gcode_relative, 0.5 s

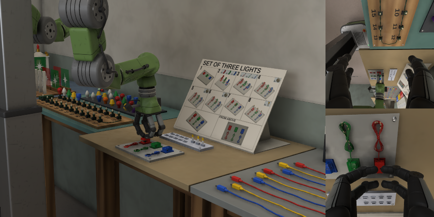R 367 -97 26, 5 -1 -100, 9 100 0, 5, tips 18 -10 131, 18 10 131, -18 11 131, -18 -10 131. L 401 261 201, -6 -37 -93, 99 -14 -1, 126, tips 18 74 147, 18 -74 147, -18 -74 147, -18 74 147. Base. Camera -715 -1334 489, 66 72 -21, 73 -68 0

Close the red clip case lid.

T1 G91 G1 X-5.3 Y0.3 Z-20.4 A0.0 B0.0 C0.0 S5.5
T2 G91 G1 X-0.7 Y0.1 Z0.3
